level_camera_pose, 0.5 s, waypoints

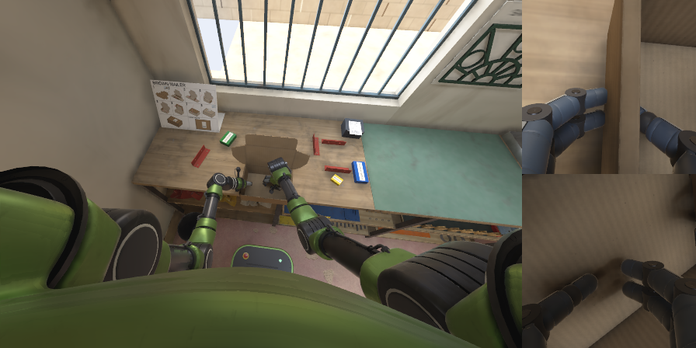R 50 923 419, -37 91 19, -81 -42 41, 22, tips 0 -19 144, 12 19 147, -12 19 146. L -101 922 437, 15 87 47, 98 -8 -17, 10, tips 0 19 143, 12 -8 143, -12 -9 143. Base. Camera 949, 0 88 47, 100 0 0
R512731355463591519419458541022t500500500i500500500m500500500 L475731359515587547598492483010t500500500i500500500m500500500 B500500500

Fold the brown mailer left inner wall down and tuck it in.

R513735354462591519419458541052t500469504 L475731359517587546598490483000t500484494i500513497m500513497
